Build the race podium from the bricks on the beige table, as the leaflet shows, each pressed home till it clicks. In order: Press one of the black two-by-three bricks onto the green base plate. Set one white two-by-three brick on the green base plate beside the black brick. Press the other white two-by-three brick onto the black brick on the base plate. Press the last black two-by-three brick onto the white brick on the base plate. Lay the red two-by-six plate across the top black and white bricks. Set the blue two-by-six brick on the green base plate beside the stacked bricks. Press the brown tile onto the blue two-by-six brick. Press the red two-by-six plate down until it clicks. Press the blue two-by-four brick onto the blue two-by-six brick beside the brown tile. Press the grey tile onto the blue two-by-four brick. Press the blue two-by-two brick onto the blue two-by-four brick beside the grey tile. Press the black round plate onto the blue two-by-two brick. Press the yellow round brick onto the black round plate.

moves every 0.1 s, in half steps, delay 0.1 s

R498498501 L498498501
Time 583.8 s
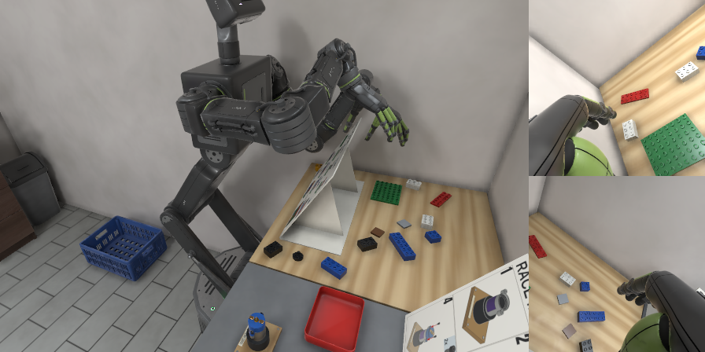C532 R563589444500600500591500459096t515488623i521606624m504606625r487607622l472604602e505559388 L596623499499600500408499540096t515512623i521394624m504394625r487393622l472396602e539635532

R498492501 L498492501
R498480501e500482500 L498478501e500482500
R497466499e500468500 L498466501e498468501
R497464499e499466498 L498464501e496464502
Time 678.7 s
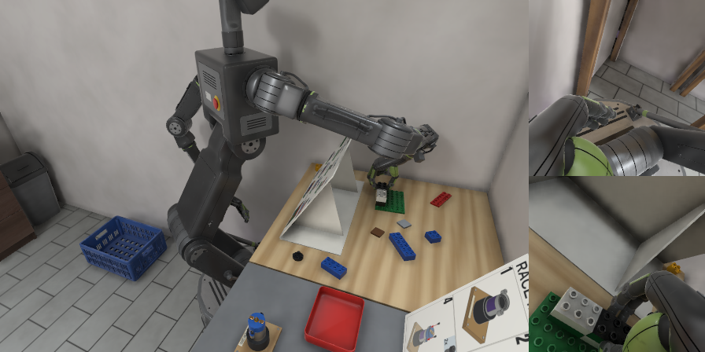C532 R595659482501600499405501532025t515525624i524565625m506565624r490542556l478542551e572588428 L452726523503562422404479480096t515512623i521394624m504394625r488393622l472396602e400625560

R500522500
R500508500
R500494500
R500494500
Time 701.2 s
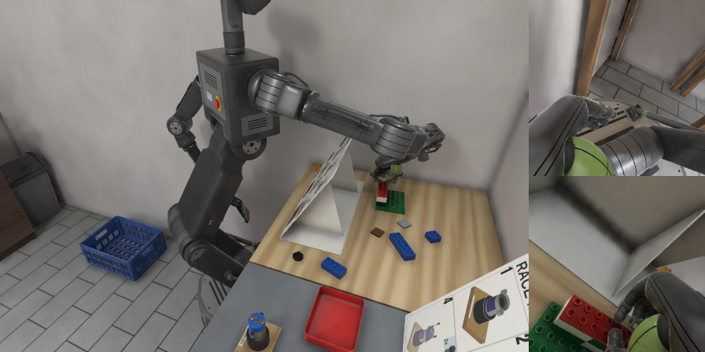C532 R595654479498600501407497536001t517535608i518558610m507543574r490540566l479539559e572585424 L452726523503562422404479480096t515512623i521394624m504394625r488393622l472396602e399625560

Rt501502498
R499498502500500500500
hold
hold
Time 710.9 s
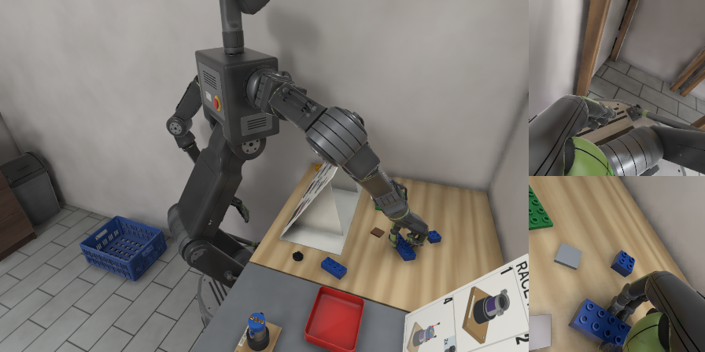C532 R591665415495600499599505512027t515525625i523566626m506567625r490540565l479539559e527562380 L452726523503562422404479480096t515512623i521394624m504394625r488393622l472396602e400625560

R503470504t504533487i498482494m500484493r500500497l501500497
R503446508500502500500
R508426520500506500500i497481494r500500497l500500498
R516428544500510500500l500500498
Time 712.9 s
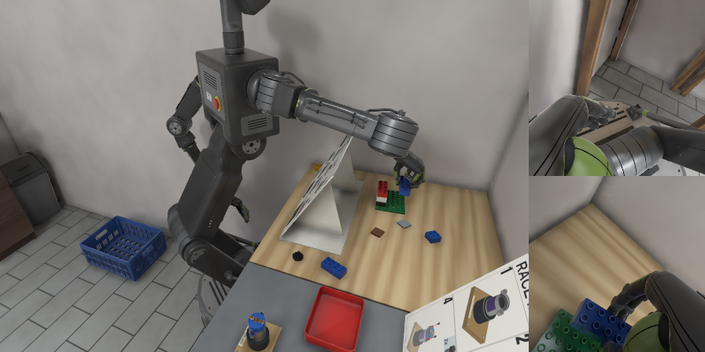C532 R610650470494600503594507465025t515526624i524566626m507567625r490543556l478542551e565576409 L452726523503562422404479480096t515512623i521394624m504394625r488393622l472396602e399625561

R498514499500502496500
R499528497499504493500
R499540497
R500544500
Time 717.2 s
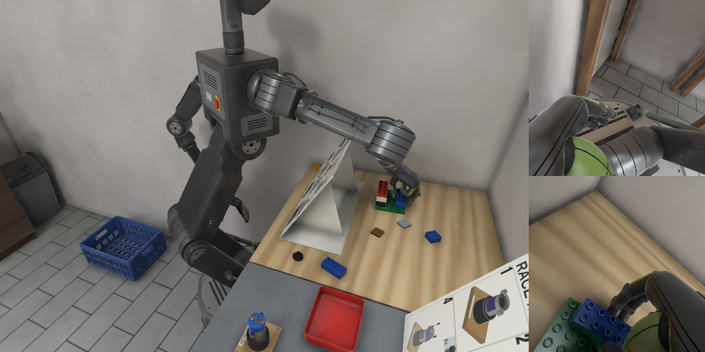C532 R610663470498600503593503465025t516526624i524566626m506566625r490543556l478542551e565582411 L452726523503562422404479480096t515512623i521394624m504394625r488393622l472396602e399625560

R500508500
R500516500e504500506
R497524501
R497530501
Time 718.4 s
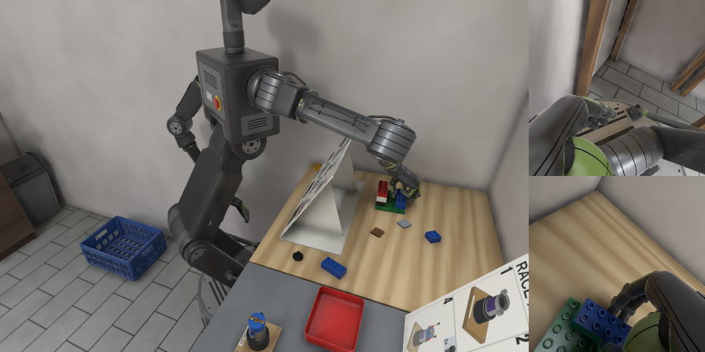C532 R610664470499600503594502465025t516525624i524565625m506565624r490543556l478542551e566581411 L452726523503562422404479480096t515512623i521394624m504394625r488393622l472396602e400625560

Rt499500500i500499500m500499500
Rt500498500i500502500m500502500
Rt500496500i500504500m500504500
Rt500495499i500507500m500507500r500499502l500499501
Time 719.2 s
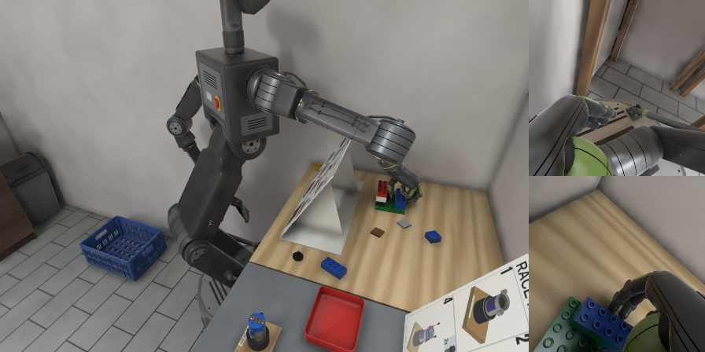C532 R610664470498600503594503465040t515519624i524574625m506574625r490540560l478541554e566582411 L452726523503562422404479480096t515512623i521394624m504394625r488393622l472396602e400625560

R499476502t500502500r500500502l500500503
R499468497499500502500r500500502l500500502
R498470490497500505500r500500502
R498480490497500505500r500500502
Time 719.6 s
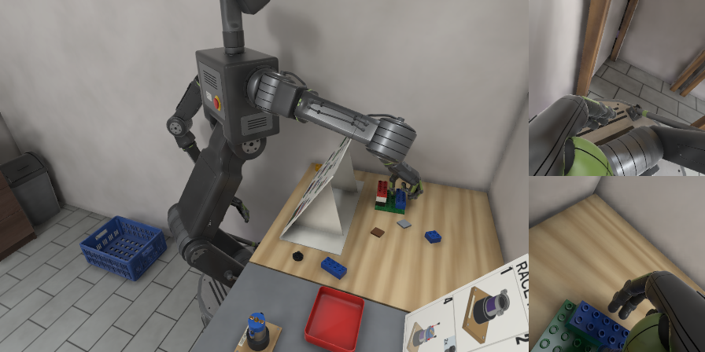C532 R610659469497600503594504465038t515521624i524573625m506574625r490540563l478540558e565580410 L452726523503562422404479480096t515512623i521394624m504394625r488393622l472396602e400625560

Rr500500502
R500496500r500500502l501499501
hold
hold
Rt500511500i500488500m501489500
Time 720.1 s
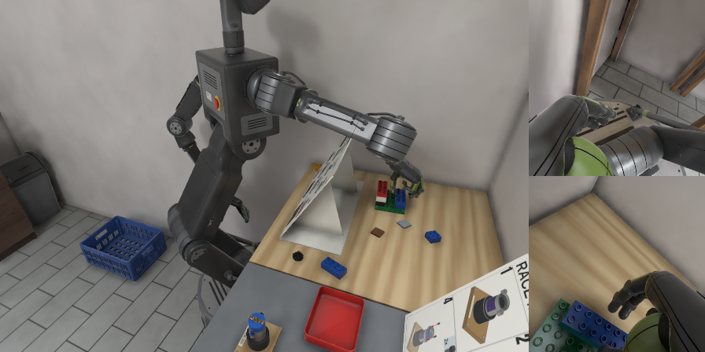C532 R609657468496600502594505465038t515521624i524573625m506574625r490540566l479539560e564579409 L452726523503562422404479480096t515512623i521394624m504394625r488393622l472396602e400625560

hold
Rt500511500i500488500m500489500
Rt500508500m500496500
Rt500502500i500495500m500496500
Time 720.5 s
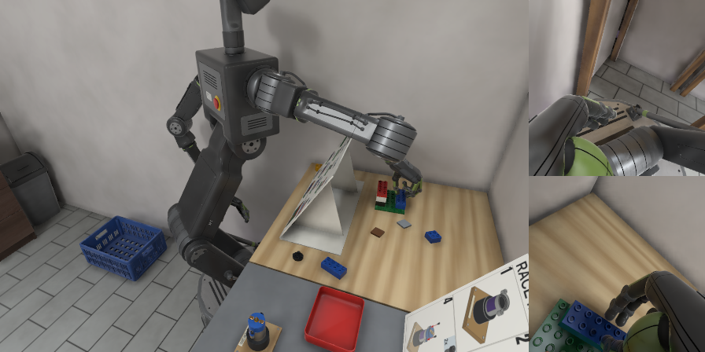C532 R609657468496600502594505465014t515532624i524561626m506562625r490540566l479539560e564579409 L452726523503562422404479480096t515512623i521394624m504394625r488393622l472396602e400625560

Rt500503500m500496500
Rt499500500i499499500m499500500
Rt500505498i499497499m500499499r500500499l500501499
Rt500502500i500499500m500498500r500500501
Rt500504499i500497499m500497500r500500499l500500499
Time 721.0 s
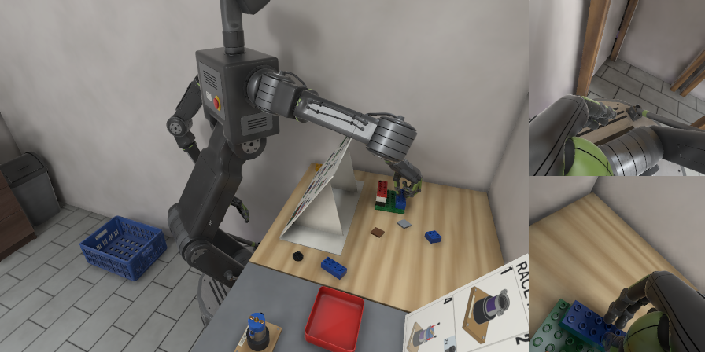C532 R609658468496600502594505465008t515536624i523557625m506560625r490540566l479539560e564579409 L452726523503562422404479480096t515512623i521394624m504394625r488393622l472396602e400625560

Rt501507498i499496499m500496499r500500498l500500498
Rt500498500i500501500m500501500r500500501l500500501
R499502502t500501500i500501500m500499500r500500501l500500501
R499508502t500504499i500499499m500498499r500501498l500500499
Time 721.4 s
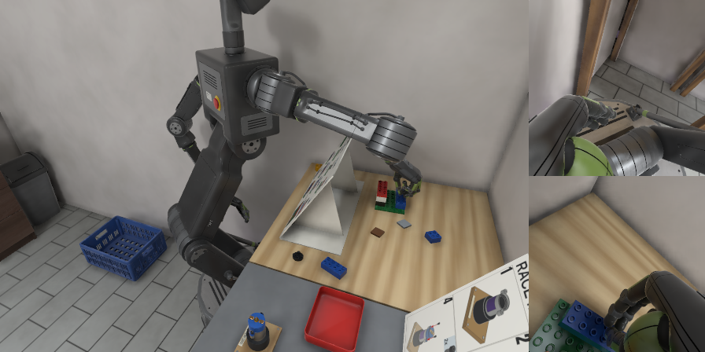C532 R609658468496600502594505465000t516541622i523554624m506556624r490540565l479539558e564579409 L452726523503562422404479480096t515512623i521394624m504394625r488393622l472396602e400625560

R500516500t501508498i499496499m500496499r500500497l501500497
R500520500t500506498r500500497
R497524501t499494502i501505502m500503502r500500502l500500502
R495530502t500494502i502507502r500500502l500500502
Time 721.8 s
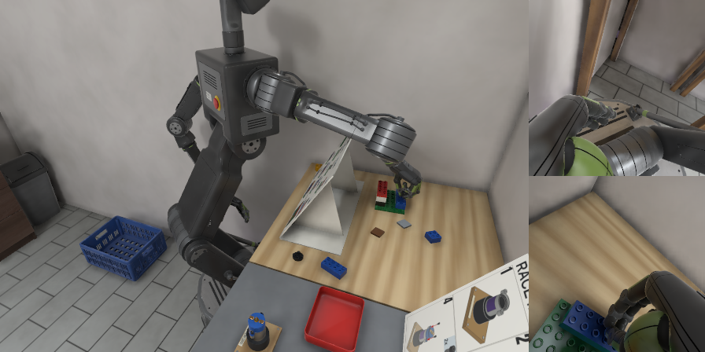C532 R610659468497600502594504465000t515543622i522551623m506553623r490540563l479539557e565579409 L452726523503562422404479480096t515512623i521394624m504394625r488393622l472396602e400625560

R495532502i502509503m500505503
Rt500494502i502510503m500506503r500500501l500500501
R490528502496500500500t500492503i502510504m501506504
R489528504493500492500t500491503i502511504m501507504
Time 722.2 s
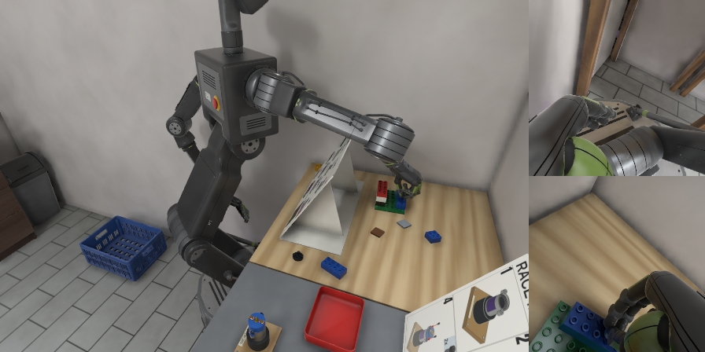C532 R610660468498600503594503465000t515542622i523552623m506553623r490540565l479539559e565580410 L452727523503562422404479480096t515512623i521394624m504394625r488393622l472396602e400625560

R487528503492498485500t500489503i503512504m501508504
R487528503493498483500t500488503i503513504m501508504
R490528502493500488500t500486503m501508504e507516517
Rt500484504i501505502m501508504
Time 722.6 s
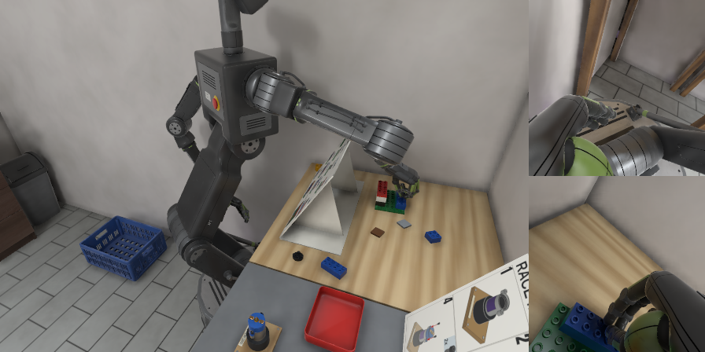C532 R610660468510599498593490465000t515544622i524558626m506555624r490540566l479539559e565582411 L452727523503562422404479480096t515512623i521394624m504394625r488393622l472396602e400625560

R493514501t500483504i499495499
R491492500t500482505i498493498m500509505
R494468499501498507500t499480505i498494498m500509505
R500448500503500508500t499490502i499497499m500499500
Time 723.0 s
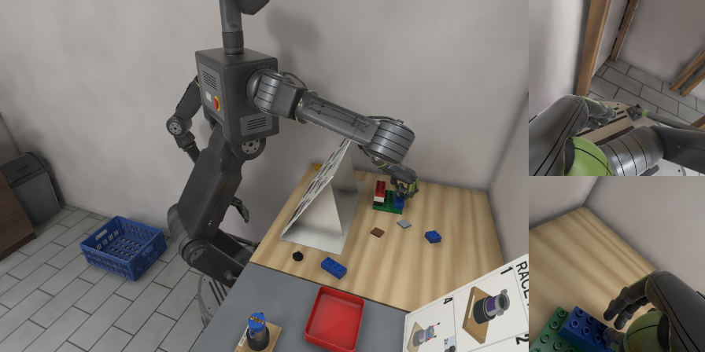C532 R609659468512599496593488465010t516535625i525560626m507561627r490540566l479539559e566582412 L452727523503562422404479480096t515512623i521394624m504394625r488393622l472396602e399625561

R502454501505500513500t500506499m500494498
R502476501505500516500t500510498m500494497
R504490500505500513500t500510498
hold
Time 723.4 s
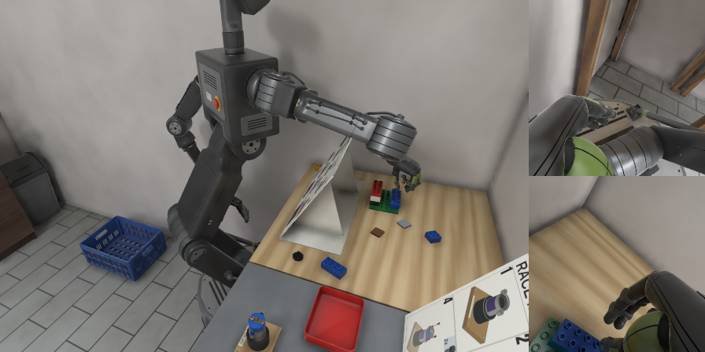C532 R609651468503600499594497465011t515531626i524557625m507558627r490540566l479539559e564578408 L452726523503562422404479480096t515512623i521394624m504394625r488393622l472396602e399625560

Rm500499499
R499500502
hold
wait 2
R498500504
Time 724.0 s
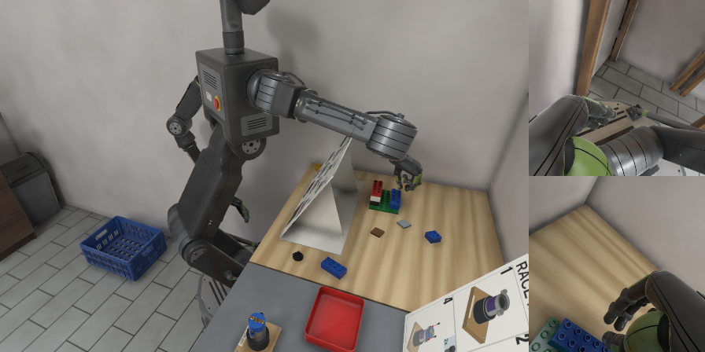C532 R609651468500600500594500465005t515536625i524557625m507557625r490540566l479539559e564577408 L452726523503562422404479480096t515512623i521394624m504394625r488393622l472396602e399625560

R491508513501500503500
R482518522503500508500
R485528522503500508500
R491534513e510508516
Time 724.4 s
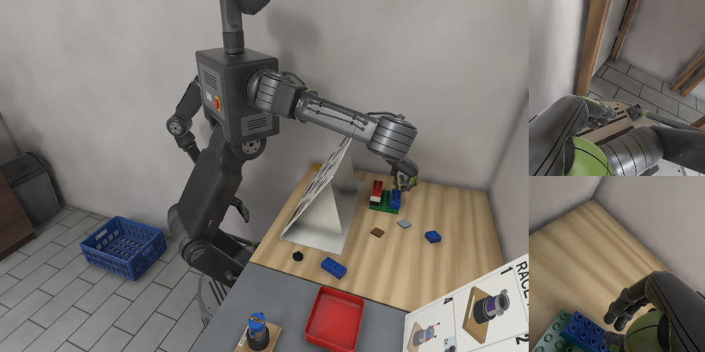C532 R607654471497600501594504465005t515536625i524557625m507557625r490540566l479539559e565578409 L452726523503562422404479480096t515512623i521394624m504394625r488393622l472396602e399625560

R496530507
R499520502
R500518500
R498524499
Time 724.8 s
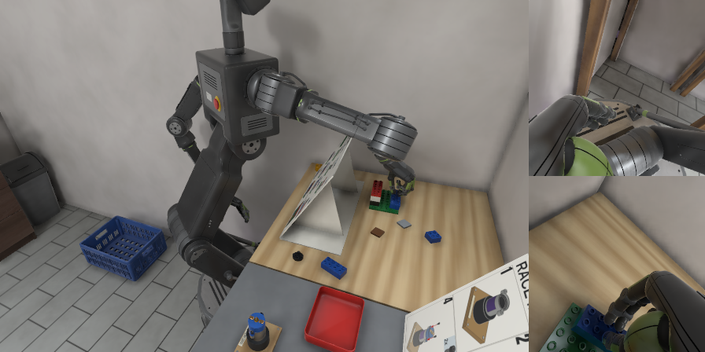C532 R606659472496600502594504465005t515536625i523556625m507557625r490540566l479539559e566580412 L452726523503562422404479480096t515512623i521394624m504394625r488393622l472396602e399625561

R498530499
R496536498i501502501
R496536498t501502499m500501501
Rt502503499i501505502
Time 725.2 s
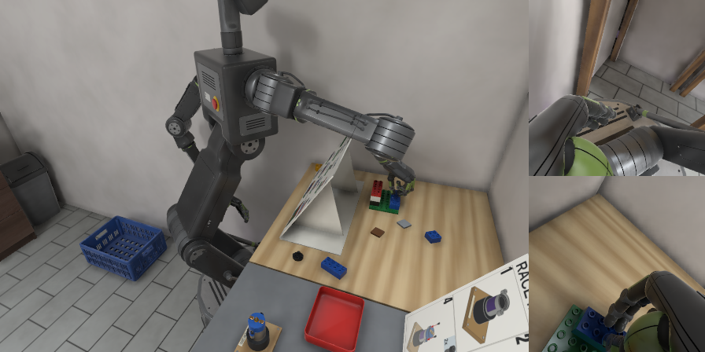C532 R607660472498600503594503465004t514534625i523553624m506554624r490540566l479539559e566581412 L452727523503562422404479480096t515512623i521394624m504394625r488393622l472396602e399625561

R492534498495500497500t502504499i502507503m500504503
R491534500493500488500t502505499i502508503
R489532499490498484500t503506499i502509503m500506503
R491532500490498484500t503506499i502509503
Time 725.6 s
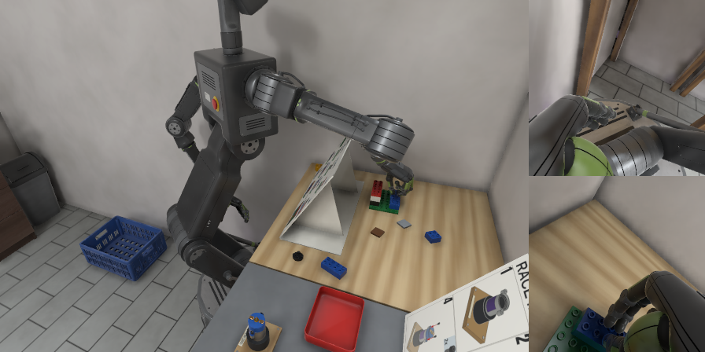C532 R606660472506600500593495464004t514535624i523553624m506555624r490540566l479539559e567582413 L452727523503562422404479480096t515512623i521394624m504394625r488393622l472396602e399625561

R496532498494500490500t503505499i502509503m500505503
R500528496
R503510495t504503500i502507502
R504486493498500504500
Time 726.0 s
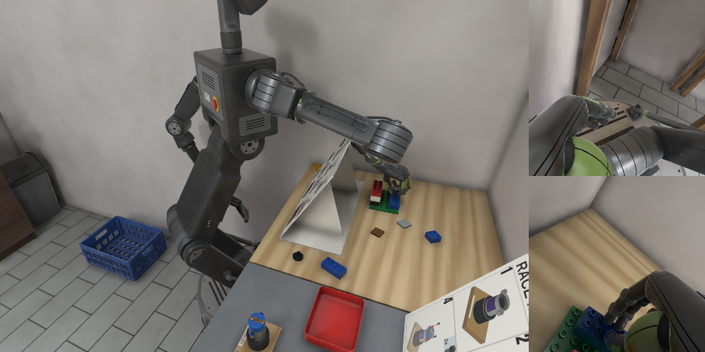C532 R605660473513599497593487465005t514537624i524557626m506558625r490540566l479539559e567584415 L452727523503562422404479480096t515512623i521394624m504394625r488393622l472396602e399625561

R510462489499500506500t504503500
R511448487504500511500t500499500i499498499m500499499
R510460485505500516500t498497500i498495498m500497498
R509482487505500516500i499495498
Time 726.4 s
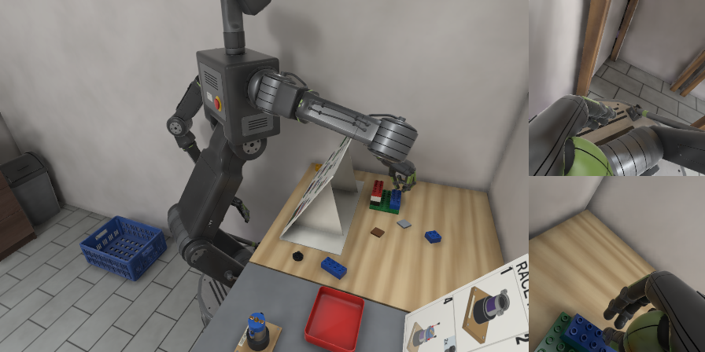C532 R607653471506600498593494465006t517539624i525561627m506559627r490540566l479539559e566580411 L452726523503562422404479480096t515512623i521394624m504394625r488393622l472396602e399625561

R508496493
R505498498501500503500
hold
hold
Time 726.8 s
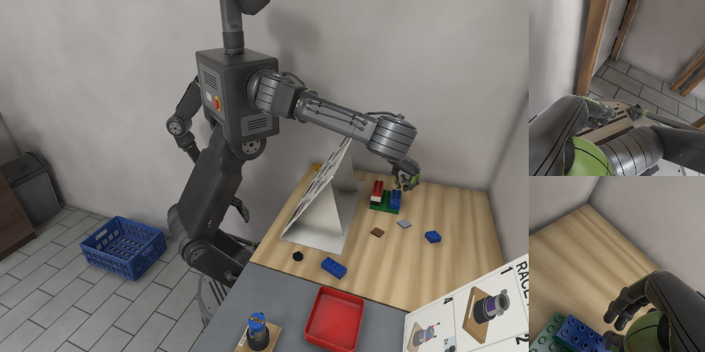C532 R608651469500600500594500465006t515537624i524558625m506557625r490540566l479539559e564578408 L452726523503562422404479480096t515512623i521394624m504394625r488393622l472396602e399625561

hold
Rt500495501i500507502m500497497
Rt499480503i500522504m499487485
Rt500467503i495535502m499483466
Rt500458498i492535498m499491458
Ri493527495m500498469
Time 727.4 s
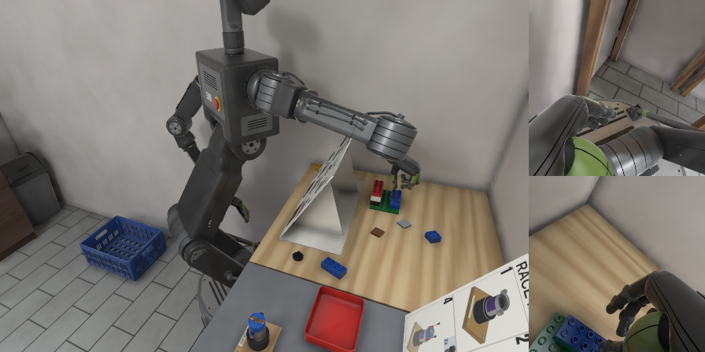C532 R608651469500600500594500465027t515519627i524579629m505544608r490540566l479539559e564578408 L452726523503562422404479480096t515512623i521394624m504394625r488393622l472396602e399625561

Rt500482496i495514496m501503483
hold
Rm501501497
R499496502t500505501i499494501
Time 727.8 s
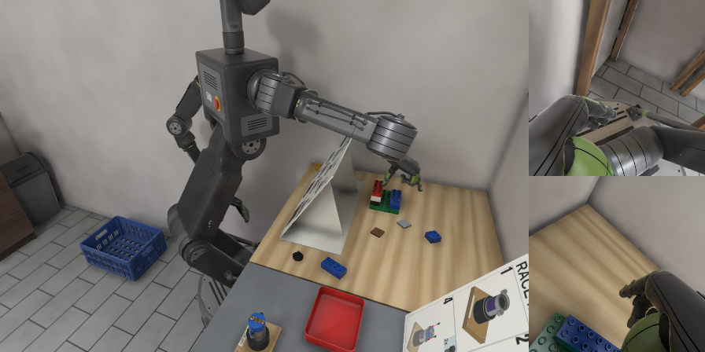C532 R608651469500600500594500465070t515489623i516605624m506543575r490540566l479539559e564578408 L452726523503562422404479480096t515512623i521394624m504394625r488393622l472396602e399625561

R499478502500498500500t500511501i499489501
R497458496499492502500t500514501i500486501e492478485
R490448488502472505500t500512498i500488494e474464463
R482450478502452510500t500510492i500488487
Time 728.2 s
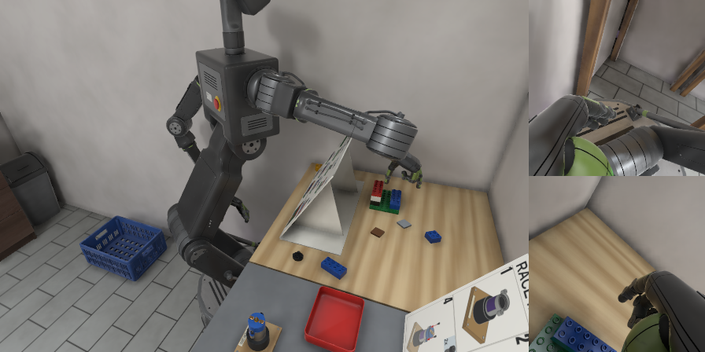C532 R608647469500600500595500467055t515498624i515594625m506544575r490540566l479539559e564576407 L452726523503562422404479480096t515512623i521394624m504394625r488393622l472396602e399625561

R477464471501438512500t501513484i501489483
R477478471500434513500t501510485i501492488
R476484472498434513500t500504491i501497494
R478484473496436512500t500504495i500497498
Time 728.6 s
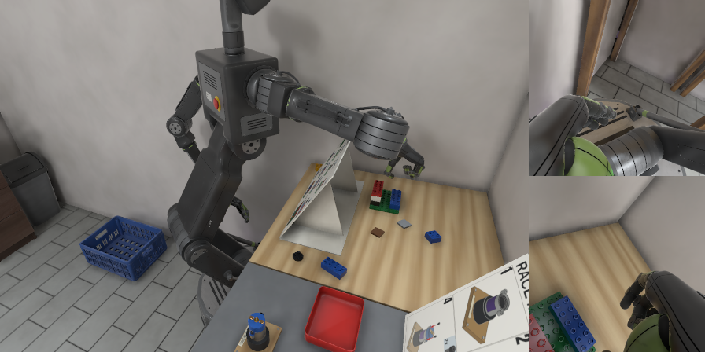C532 R603639463492600499599508509031t516514611i516578609m506544575r490540566l479539559e552569394 L452726523503562422404479480096t515512623i521394624m504394625r488393622l472396602e399625560

R478484473496434513500t500502498i500499500
R477484475494434513500t500502499
R477486475493434510500
R475490474494432508500
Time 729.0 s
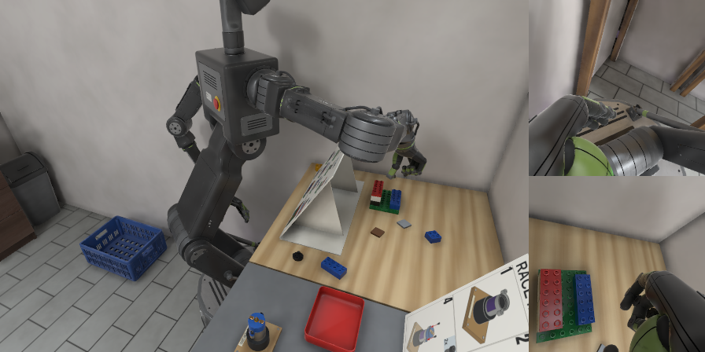C532 R597636457486598490583517553027t516517606i516576607m506544575r490540566l479539559e543566387 L452726523503562422404479480096t515512623i521394624m504394625r488393622l472396602e399625560

R473494473495432506500
R473498473494432504500
R472502471497432501500
R471508472499432502500
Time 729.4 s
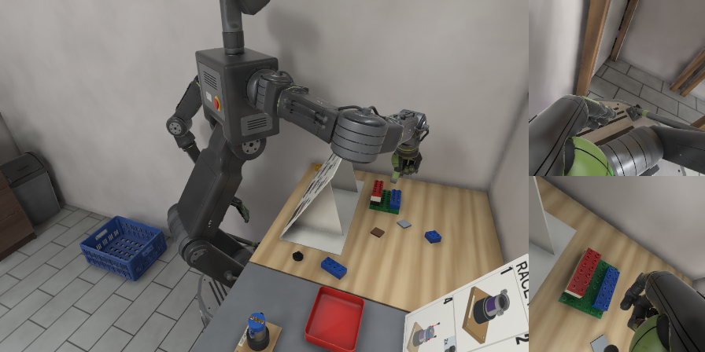C532 R592635450490597479547523585027t516517607i516576608m506544575r490540566l479539559e539565385 L452726523503562422404479480096t515512623i521394624m504394625r488393622l472396602e399625560

R472514471502432501500
R472518471506432501500
R472526471513434502500
R475534470514434503500
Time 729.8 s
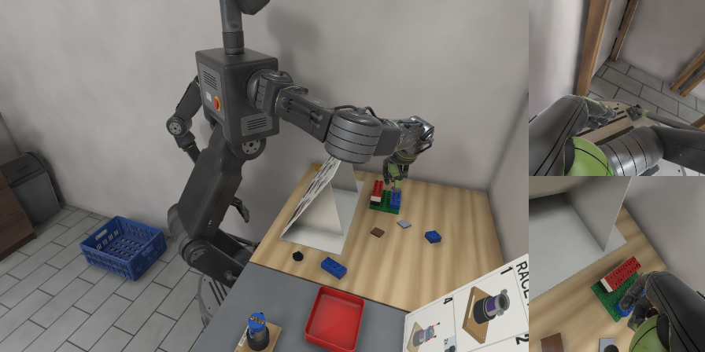C532 R586638443501598479500521598027t516517607i516576608m506544575r490540566l479539559e536564383 L452726523503562422404479480096t515512623i521394624m504394625r488393622l472396602e399625560

R476540468517434506500
R477546471518436509500
R479558474517440511500
R481568475513446511500
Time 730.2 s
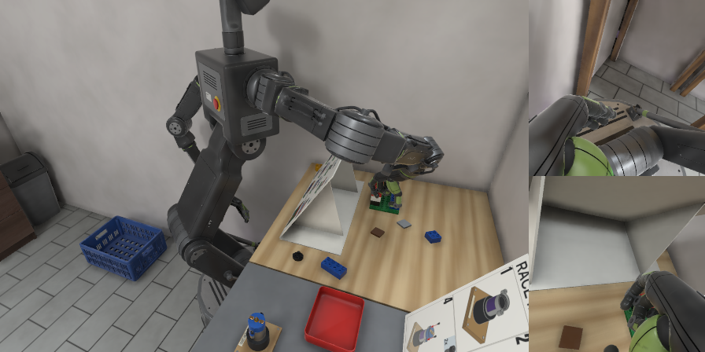C532 R581646437505600493454509589027t516517607i516576608m506544575r490540566l479539559e538565384 L452726523503562422404479480096t515512623i521394624m504394625r488393622l472396602e399625560

R487562485507466508500
R494548495503484504500
R500526500
hold
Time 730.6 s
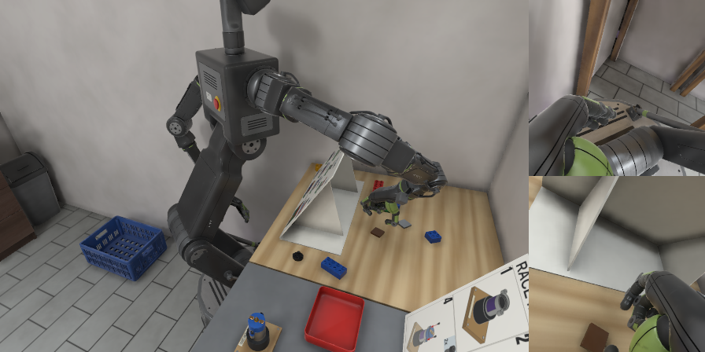C532 R578659433500600500432500573027t516517607i516576608m506544575r490540566l479539559e545569389 L452726523503562422404479480096t515512623i521394624m504394625r488393622l472396602e399625560

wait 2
R501498503
hold
R500498504
hold
